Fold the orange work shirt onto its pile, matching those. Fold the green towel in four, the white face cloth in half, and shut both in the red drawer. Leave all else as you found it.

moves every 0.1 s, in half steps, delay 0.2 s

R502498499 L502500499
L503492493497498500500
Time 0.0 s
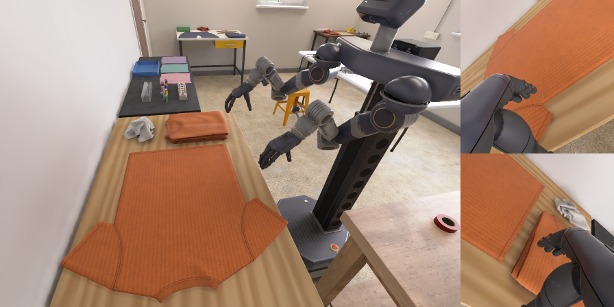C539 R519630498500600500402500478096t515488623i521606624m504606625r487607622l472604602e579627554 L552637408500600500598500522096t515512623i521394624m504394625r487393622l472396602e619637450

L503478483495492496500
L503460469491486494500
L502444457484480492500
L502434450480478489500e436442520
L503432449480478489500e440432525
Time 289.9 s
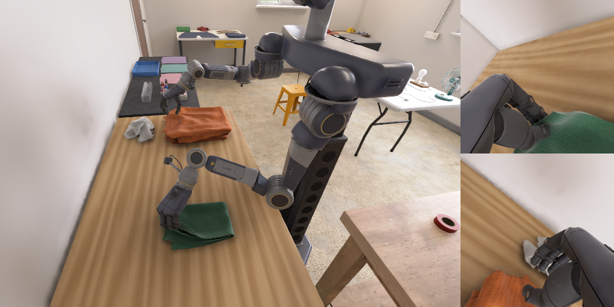C539 R435633492492600498403491478030t515525624i521569625m504569625r488570622l473571609e526601545 L458661354487597478549526583003t515467626i522449626m504448626r487452622l472451609e552642374

L507490507474504518500
L509494509474504518500
L509496509473504517500
L507496507473504517500
L509496509474504518500
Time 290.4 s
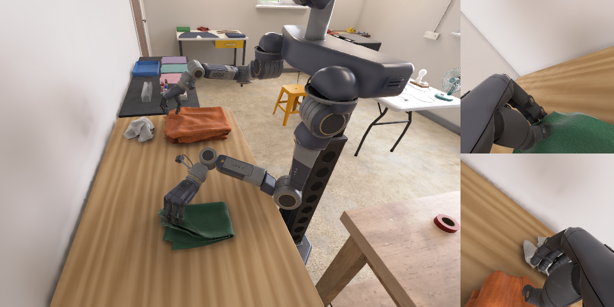C539 R435633491492600498403491478030t515525624i521569625m504569625r488570622l473571609e526601545 L459658356472586457546551573003t515466626i522449626m504448626r487452622l472451609e559644375

L509498509474502518500
L509498509473502517500
L509498509476504514500
L507498507480504514500
L505500504485502510500
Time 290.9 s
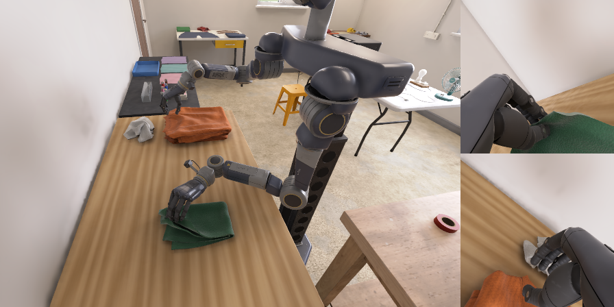C539 R435633491492600498403491478030t515525624i521569625m504569625r488570622l473571609e525601545 L460657358457565438537576554002t515466626i522449626m504448626r487453622l472451609e566644375

L504500502490500507500
L503498500495500503500
hold
hold
hold
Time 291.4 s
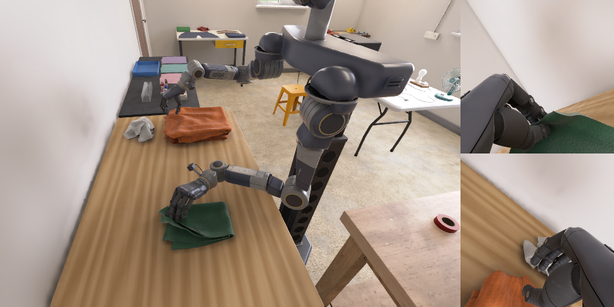C539 R435633491492600498403491478030t515525624i521569625m504569625r488570622l473571609e525601545 L460656359453557433533582547002t515466625i522449626m504448626r487452622l472451609e566644375

hold
L504500502
L507500507502500499500
L511500512503500498500
L513498518505500497500
L512500521505500497500
L514502520505500497500
L514502520505500497500
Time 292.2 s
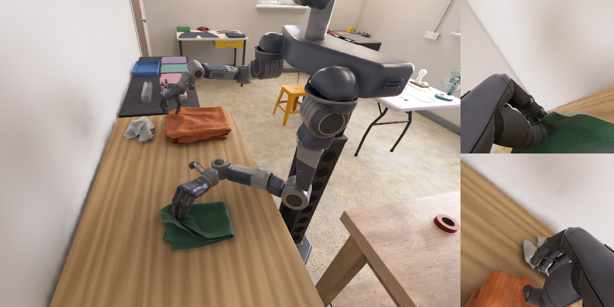C539 R435633491492600498403491478030t515525624i521569625m504569625r488570622l473571609e525601545 L462656362454560435535580549002t515466625i522449626m504448626r487452622l472451609e567644375

L513504518505500497500
L513508518506500498500
L512510516506500498500
L510508515505500497500
L508506511
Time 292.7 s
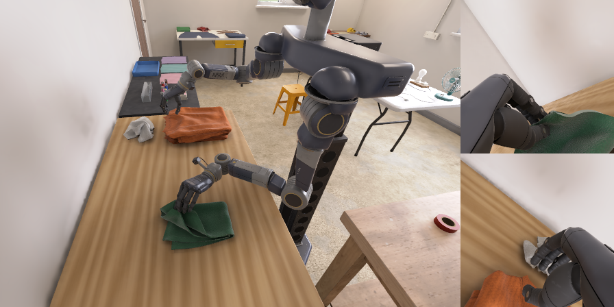C539 R435633491492600498403491478030t515525624i521569625m504569625r488570622l473571609e525601545 L465658368456565438537576553002t515466626i522449626m504448626r487453622l472451609e567644375

L506504505502500499500
L504504502502500499500
hold
hold
hold
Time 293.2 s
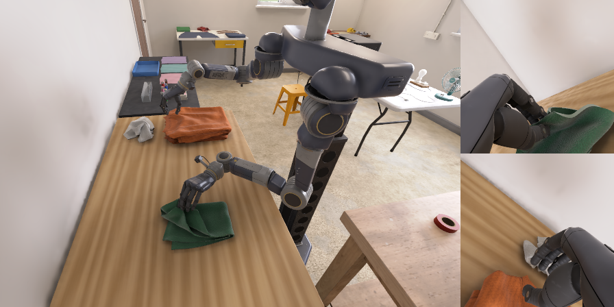C539 R435633491492600498403491478030t515525624i521569625m504569625r488570622l473571609e525601545 L467660370457567439538574555002t515466626i522449626m504448626r487453622l472451609e567644375

hold
L503500500505500497500
L504500502510500493500
L505502504518500490500
L506504505522500487500
L506504505523500484500
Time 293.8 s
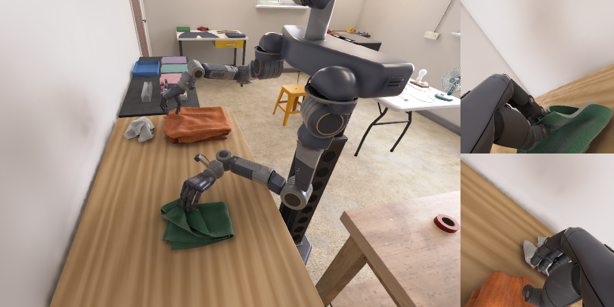C539 R435633491492600498403491478030t515525624i521569625m504569625r488570622l473571609e525601545 L467661371461573444542568560002t515466626i522449626m504448626r487453622l472451609e567644375

L505506504523500484500
L505506504523500484500
L507504503523500484500
L506504501525500483500
L504504502523500484500
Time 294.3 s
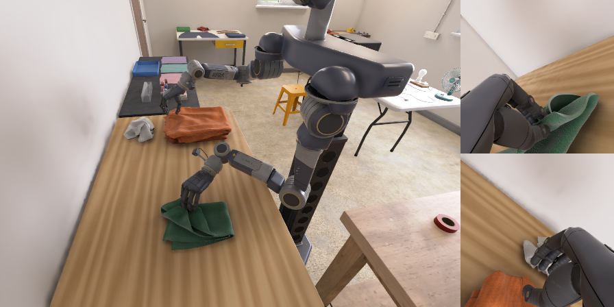C539 R435633491492600498403491478030t515525624i521569625m504569625r488570622l473571609e525602545 L469663374473589462551547572002t515466626i522449626m504449626r487453622l472451609e565644375

L504504502520500486500
L504502502515500490500
L503500500513500494500
L502500499508500497500
L502500499503500498500
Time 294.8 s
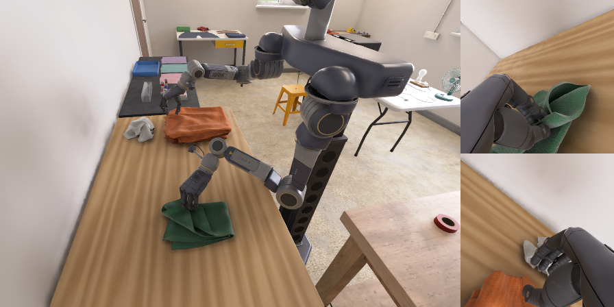C539 R435633491492600498403491478030t515525624i521569625m504569625r488570622l473571609e525602545 L470664375484596477555529578002t515467626i522450626m504449626r487453622l472451609e562644375

hold
hold
hold
L502498496505500497500t501482494i498508497m500503498r500498500l500498500
L500498493508500494500t500494497i499494501m500493500r499489501l499491501
L497498492510500493500t500507499i500484501m500484501r499479500l499480501
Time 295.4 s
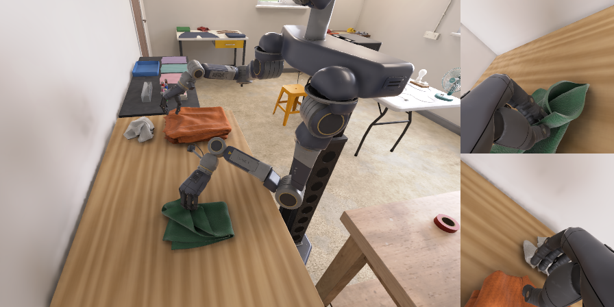C539 R435633491492600498403491478030t515525624i521569625m504569625r488570622l473571609e525602545 L470664375485597479555526579002t515467626i522450626m504449626r487453622l472451609e562644375

L498498494510500493500t500512499i500480500m500481500r500479500l500482500
L500496493511500495500t500514500i500482498m500485500r501486499l501488499
L500496493509500496500t500508499i500490498m500493499l501493499
L500496493507500495500t500502500m500498500l501494499
L498496494505500497500i500500501r500499500
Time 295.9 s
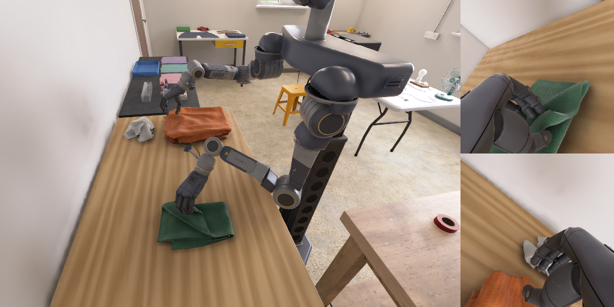C539 R435633491492600498403491478030t515525624i521569625m504569625r488570622l473571609e525602545 L469664374491599488557515581031t515476625i521431626m504430625r487430622l472431610e559644375

L500496497503500498500i500501500
Li500501500
hold
hold
L503488500495500503500
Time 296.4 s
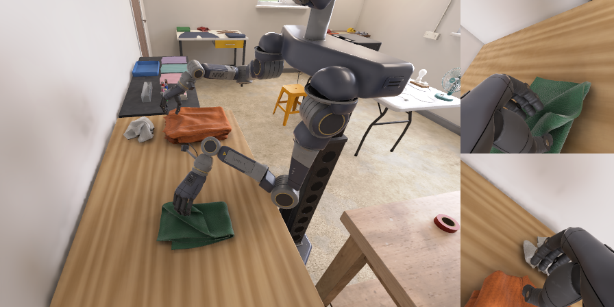C539 R435633491492600498403491478030t515525624i521569625m504569625r488570622l473571609e526602545 L469663373494599492557510581035t515478625i521429625m504428625r487428622l472425609e557643375

L504474502489500508500
L506464505480500514500
L509460509475500517500
L513464515474500518500
L517474520472500520500
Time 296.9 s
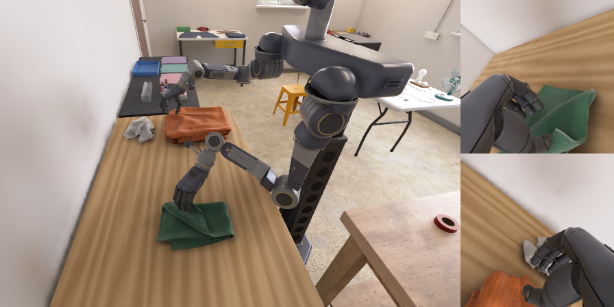C539 R435633491492600498403491478030t515525624i521569625m504569625r488570622l473571609e526602545 L469656374485596479555526579035t515478625i521429625m504428625r487428622l472425609e558644375

L518480526472500520500
L518482529474500518500
L516486526479500515500
L514492520484500512500
L510496510
